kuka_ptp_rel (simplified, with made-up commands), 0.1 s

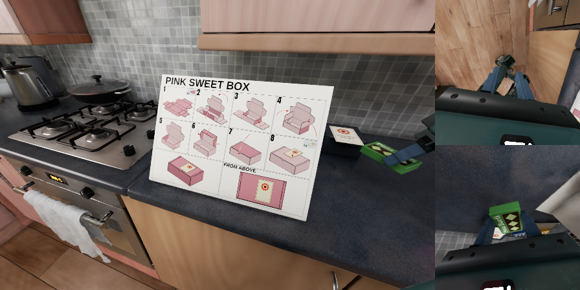R joints 114 107 -81 119 -84 94 5, 330 -476 128, 45 5 -89, -14 99 -2, 55. L joints 114 81 -77 133 -60 113 -81, 264 308 134, -1 0 -100, 64 -77 0, 36. Torso joints 318. Base. Camera 117 -17 356, 82 -16 -55, -19 -98 0

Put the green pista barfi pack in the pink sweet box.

R: GRIP(52.1)
SET_base({forward -1.6, left -0.1, turn_left -3.37})
